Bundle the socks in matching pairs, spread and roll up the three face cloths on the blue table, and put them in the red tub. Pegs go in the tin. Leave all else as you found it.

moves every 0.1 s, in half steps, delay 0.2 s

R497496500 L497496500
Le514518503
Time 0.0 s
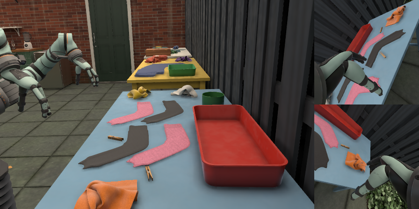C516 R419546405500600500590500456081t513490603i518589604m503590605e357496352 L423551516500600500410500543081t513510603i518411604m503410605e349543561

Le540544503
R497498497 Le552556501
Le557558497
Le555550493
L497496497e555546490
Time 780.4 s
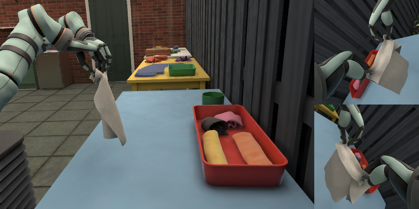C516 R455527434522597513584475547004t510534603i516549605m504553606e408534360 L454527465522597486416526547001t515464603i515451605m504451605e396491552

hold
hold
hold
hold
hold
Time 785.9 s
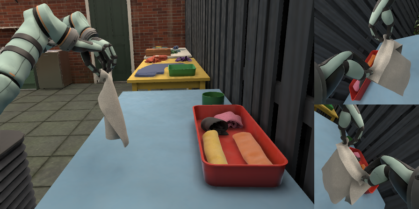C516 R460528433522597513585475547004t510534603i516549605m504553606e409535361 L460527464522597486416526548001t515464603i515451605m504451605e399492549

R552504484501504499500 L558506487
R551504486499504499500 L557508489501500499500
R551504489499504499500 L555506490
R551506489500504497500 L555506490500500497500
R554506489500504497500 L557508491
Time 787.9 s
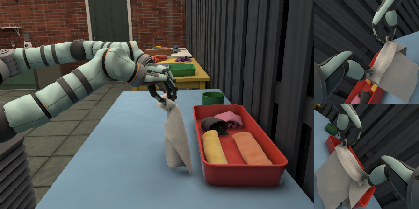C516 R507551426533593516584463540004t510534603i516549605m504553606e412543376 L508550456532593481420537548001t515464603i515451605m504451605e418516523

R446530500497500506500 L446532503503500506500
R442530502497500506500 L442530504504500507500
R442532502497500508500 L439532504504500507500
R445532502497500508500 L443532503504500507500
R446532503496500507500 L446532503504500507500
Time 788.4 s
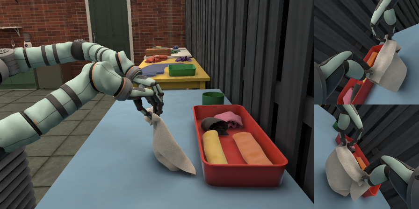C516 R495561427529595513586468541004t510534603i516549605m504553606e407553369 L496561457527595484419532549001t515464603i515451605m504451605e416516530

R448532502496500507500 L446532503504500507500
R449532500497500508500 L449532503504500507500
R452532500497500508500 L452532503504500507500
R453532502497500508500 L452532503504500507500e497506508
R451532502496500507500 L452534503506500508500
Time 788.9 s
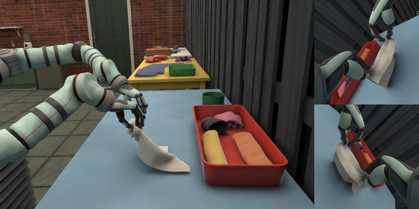C516 R480571427523597511588475541004t510534603i516548605m504552606e401561364 L482571457522597487417525550001t515464603i515451605m504451605e414519537

R451532502496500507500 L452532503506500508500
R451530502496500507500 L449530503504500507500
R449528500496500510500 L449530503504500507500
R449526500496500510500 L449528503504500507500
R449526500496500507500 L448526504506500508500
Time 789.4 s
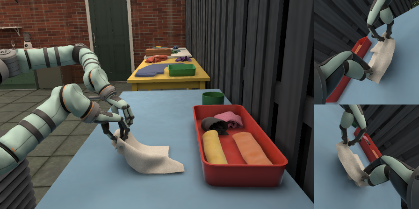C516 R466581428516598508589482542004t510534603i516548605m504552605e395569360 L467581458515598491416518551001t515464603i515451605m504451605e413522541

R448526502496500507500 L448524504506500508500
R448524502497500508500 L446524503504500507500
R453518502496500507500 L452520503504500507500
R460514500497498506500 L462516502e501502499
R470510499497500506500 L472512503503498503500
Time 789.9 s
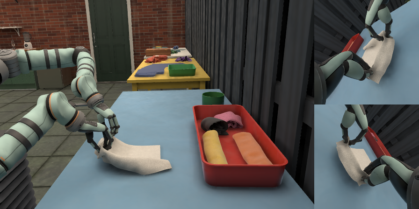C516 R452589429509599505590489542004t510534603i516548605m504552605e389573357 L453589459509599495415511551001t515465603i515451605m504451605e412525543

R480506497 L480506503503498503500
R490502499 L489502503
R496498499
hold
hold
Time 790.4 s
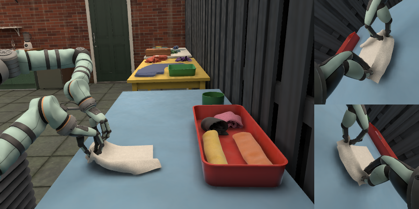C516 R446591429507600503590492542004t510534603i516548605m504552605e388575357 L448591459507600496414508551001t515465603i515451605m504451605e412525543

hold
R496502499 L496502501501500501500
R493508499499500501500 L492508503
R487516499497498503500 L487514504503500503500
R484520499 L484520504
R484522499497500503500 L484524504503500503500
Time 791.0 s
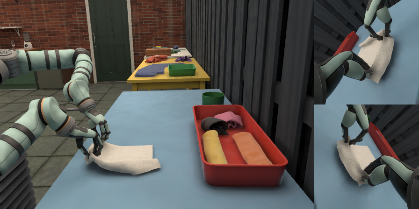C516 R445593429506600503590493543004t510534603i516548605m504552605e387575357 L446593459506600496414507551001t515465603i515451605m504451605e412526543

R487522499 L486524503503500503500
R489518497497500503500 L489518503503500503500
R492512497 L492512503
R494504497499500501500
R497500497 L500502503
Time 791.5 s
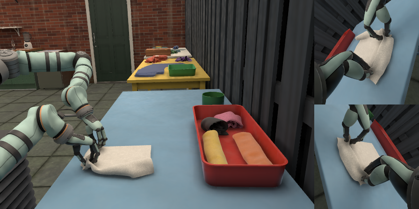C516 R441599429504600501590496543004t510534603i516548605m504552605e384578356 L443599460503600498414504551001t515465603i515451605m504451605e412530542

hold
L500498503503500500500
hold
hold
R499500496 L497498503t501481491
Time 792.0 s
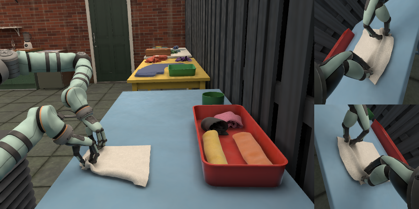C516 R441599429503600502590496543004t510534603i516548605m504552605e384578356 L443600460503600498414503552001t515465603i515451605m504451605e412531542

R496500496t505514494i501489496m500494498 L496500504t500487494i502513495m500505497
R494500494t503500499i501500499m500500499 L494500506t499501499i502502498m500499499
R494500494t503494501i501503500m500500501 L494500506t498507501i502499500m500498500
R494500494t502488501i500509500m500506500 L496500504t497513501i501492500m500493500
R496500496t502492501i500505500m500502500 L496500504t497510501i501495500m500497500
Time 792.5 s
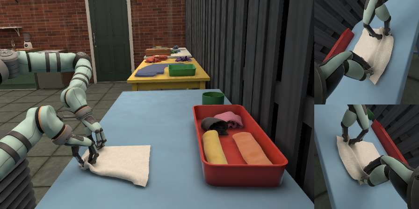C516 R440600429503600501590496543007t511531603i518550605m504553605e384578356 L442600460503600499414503552004t515467603i517450605m504449605e412531543

R496500496t501488501i499509500m500508500 L496498504t498511500i501490500m499492500
R494500497t501492500i499506500m500504500 L494498503t499506500i500497500m500498500
R494498497t500489500i500509500m500508500 L494498503t499509500i500494500m500494500
R494498497i500506500 L494498503i500498500m500498500
R496498499500502500500t499491500i500508500m500508500 L493498501t500509500i500495500m500495500
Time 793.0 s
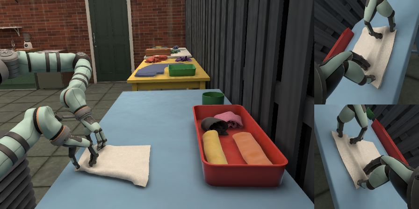C516 R439600428503600501590497543031t514517604i517561605m504560605e383579355 L441600461503600499414503551027t513481604i518441605m504441605e411531544

R494498500t499492499i500507500m500507500 L493496501t500507500i500497500
R494498500t500497500i500506500m500507500 L494496503t500509500i500495500m500495500
R494498497t500503500i500502500m500503500 L494498503
R494498497t500512500i500494500m500496500 L494498503
R496498499t501521497i500486499m500492499 Lt500502500
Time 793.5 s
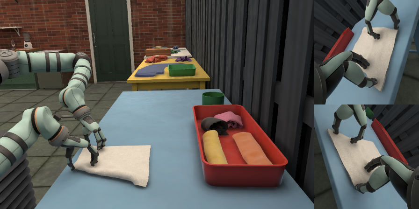C516 R438600428503600501591497542049t513508604i518570605m504569605e382579355 L440600462503600499414503551042t513490604i518436605m503436605e411531544

R496498499t502525494i500482497m500489498 L496498501t500499500i500501500
Rt501516496i500487498m500492499 Lt500491500i500504500m500502500
Rt500505499i500494499m500495500 Lt501485499i499508499m500504499
Rt499497502i500499501 Lt501481498i499510499m500506499
Rt499495502i500500501m500498501 Lt501488498m500505499
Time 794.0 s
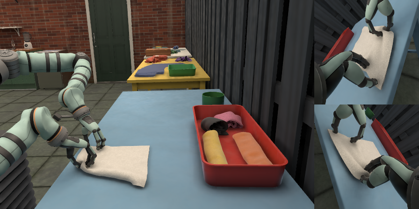C516 R438600427503600501591497542011t514533600i518555603m504559603e382579354 L439600462503600499414503551039t513488604i518437605m504435605e411531545

Rt499495502i500501501 Lt500496500m500504500
Lm500503500
Rt500497501 Lt499503501i500500501m500502501
Lm500502501
Rt500498501i500502500
Rt500498501i500502501 Lm500502500
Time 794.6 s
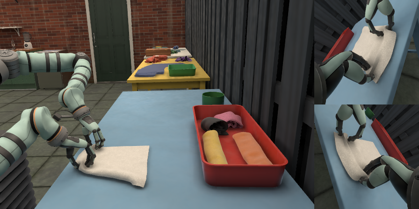C516 R438600427503600501591497542017t513526603i518555604m504557605e382579354 L439601462503600499414503551019t513475603i517445605m504442605e411531545

Rt500498501
Lt500501501i501500500
hold
R499494501t500499500i500502500 L499492499t500502500i500499500m500499500
R499486501t500495500i500506500m500503500 L499484499499498501500t500505500i500495500m500496500
R499476499500502500500t500490500i500510500m500508500 L497474500497496500500t500509500i500490500m500491500
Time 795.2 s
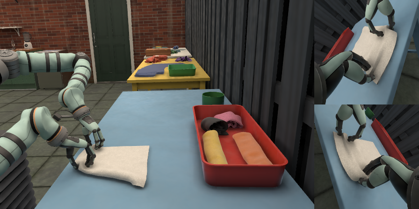C516 R438600427503600501591497542020t513524604i518555605m504557605e382579354 L439600462503600499414503551020t513477604i518445605m504444605e411531545

R499466499500504500500t500489500i500510500m500509500 L499466501499496499500t500510500i500489500m500490500
R500462500500508500500 L500460500500494500500
R506460497500516500500 L506458500500488500500
R518460490500524500500 L520460497500484500500e507470487
R535462484500528500500 L538462496500484500500
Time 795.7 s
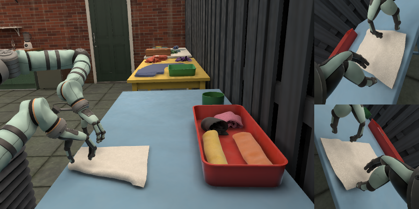C516 R438593427503600501593497538042t513512604i518567605m504566605e385577355 L439592462503600498412503547042t513488604i518433605m504434605e410527545

R548468477500530500500e526486520 L549468496500482500500
R554474474499530499500 L557474494500482500500
R554480474499530499500 L557480494500482500500
R551488477501530499500 L551488494501482499500
R547494479500530497500 L545494497500482497500
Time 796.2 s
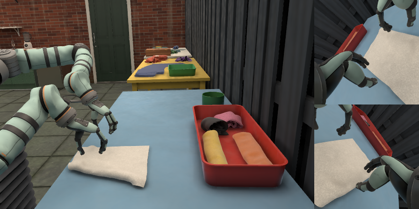C516 R450585422503600500599497511043t513512604i518567605m504567605e391572359 L452584461502600498405503532043t513489604i518433605m504433605e413521541

R544496481499532499500 L542498497499484499500
R544498484499532499500 L542498497500484500500
R545500483499532499500 L544498496501482499500
R541500484499530499500 L540500494500484497500
R535500487500524497500 L533502496500488497500
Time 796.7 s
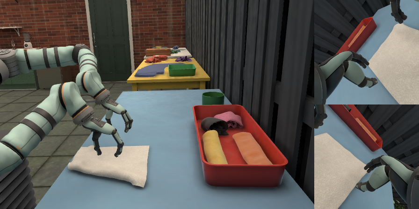C516 R465584416502600499598497478043t513512604i518567605m504567605e398569367 L467584460502600499401503514043t513489604i518433605m504433605e416521532

R527500490500520497500 L524500499499490499500
R520498494499514499500 L517498500500492500500
R511500497500508500500 L510498499501494499500
R503498497501504499500
hold
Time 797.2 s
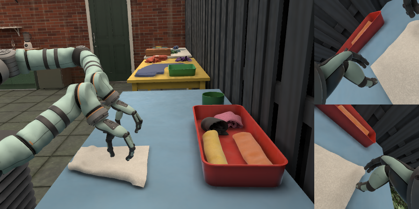C516 R473585413503600498593497463043t513512604i518567605m504567605e401567371 L474585459503600500400503505043t513489604i518433605m504433605e418523527

hold
hold
L499498501
hold
R497498500
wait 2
R501500501 L500500500
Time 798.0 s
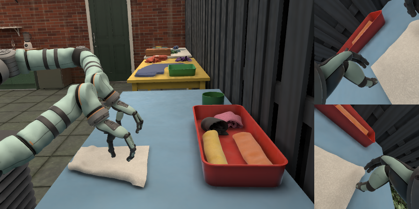C516 R473585413503600499592497461043t513512604i518567605m504567605e401567371 L474585459503600500400503504043t513489604i518433605m504433605e418523527

R506504503 L506504500499502501500e501502493
R510510504500502500500 L510510499499504501500
R513514504 L510516499500504500500
R516520507 L513522499500506500500
R516526507501502501500 L516526499500508500500
R513530504 L513530499500506500500
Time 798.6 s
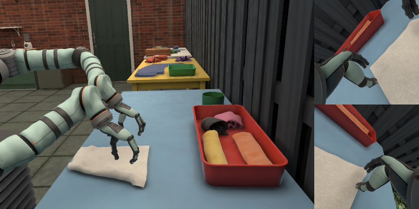C516 R476588414503600499592497461043t513512604i518567605m504567605e401566373 L476588459503600499400503507043t513489604i518433605m504433605e418524526

R508528503500502500500 L508530500500506500500
R504524501500502500500 L506526500
R503520500500502500500 L503520500500502500500
R500516500 L500516500500502500500
R500510500 L500510500500502500500
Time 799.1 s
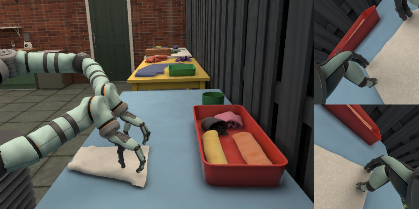C516 R479596415502600499591498459043t513512604i518567605m504567605e402567375 L480596459502600499401502512043t513489604i518433605m504433605e419530523

hold
R497498500500502500500 L497498500
hold
hold
R497498500 L497498500
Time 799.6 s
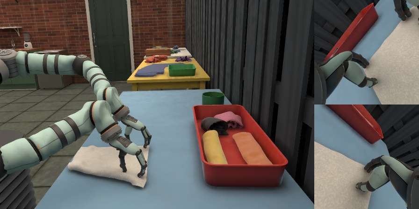C516 R480599415501600499591498458043t513512604i518567605m504567605e402567376 L480599459501600499401502514043t513489604i518433605m504433605e419532523

R497502500 L497500500
R497504500 L497504500
R497506500 L497506500
R499506499 L497506500
R499506499 L497506500
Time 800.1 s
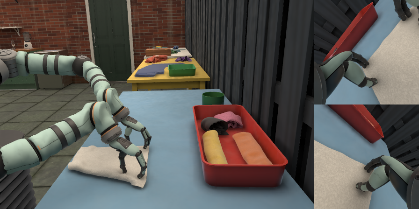C516 R480600415501600499591498458043t512512604i518567605m504567605e401567376 L480600459502600499401502514043t513488604i518433605m504433605e418533523

L500506500
L500506500t500501501
R499504499m500500501
Li500501501
Rt500502500i500497500m500498500 L499504501t500498500i500503500m500502500
Rt501506500 Lt500495500m500501500
R499502499t501515498i500491499m500496499 Lt501485498i500509499m500505500
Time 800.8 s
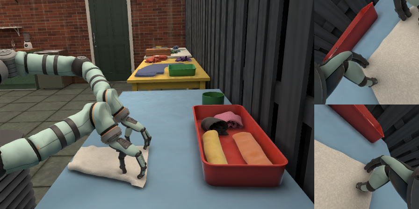C516 R480601415501600499591499458043t512512604i518568605m504567605e401567376 L480601459502600499401502513043t513488605i517433605m503433605e418534522

Rt502524495i500486498m500493499 Lt502476495i500515498m500508499
Rt502524494i500486497m500492498 Lt502476493i500515497m500509498
Ri500489498m500492499 Lt501484495i500512497m500508498
R497500500t500504500i500496500 Lt500497500i500505499m500505500
R497500500t500497502i500499501m500498501 Lt499503502i500501500m500502501
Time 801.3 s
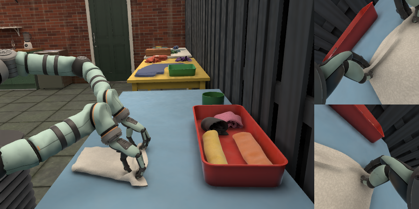C516 R480601415501600499591498458009t514534600i518553603m504558603e401568376 L481601459502600499401502514009t515466600i517447603m504442603e418534522

Rt499495503i500500501m500499501 L496502501t499504502i500500501
R497502500t499495503i500501501 Lt499504502i500499501m500501501
Rt499495502 L497504500t499504502
Rm500499501 Lt499504502i500499501
Rt500495501 Lt499504501
Rt500494502i500502501m500500501 L499506501t499505501i500498501m500499501
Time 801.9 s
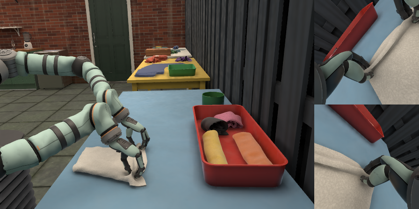C516 R480601415502600499591498458010t513531602i518552604m504555605e401568376 L480601458502600499401502514012t514471603i517447604m504444604e418534522

Rt500491502i500505501m500502500 Lt499508501i500495501m500498501
Rt500489502i500506501m500504500 Lt499509501i500494501m500497501
Rt500489501i500506500 Lt499509501i500494501m500496501
Rt500490501i500506500m500503500 L499506501t499508501i501494501
Rt500490502i500505501m500503501 Lt499507501i501494501m500496501
Rt500491502i500504501 L499504501t500507501i501494501
Rt500496502i500500501m500499501 Lt500501501i500499501m500500501
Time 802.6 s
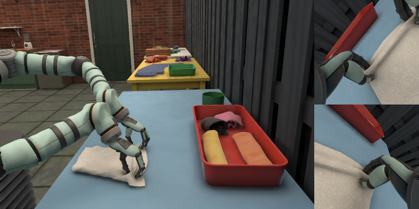C516 R480601415502600499591498458022t513524603i518558605m504559605e401567376 L480601459502600499401502514023t513478604i518443605m504442605e418534522

Rt500503500i500498500m500499500 Lt501493499i500505499m500502500
R499504499t501513497i500491498m500495499 Lt502483496i499511497m500505499
Rt502522493i500485496m500492497 Lt502477492i499515495m500508497
Rt502520493i500487496m500492498
Rt502515494i499490497m500494498 Lt501487495i500510497m500505499
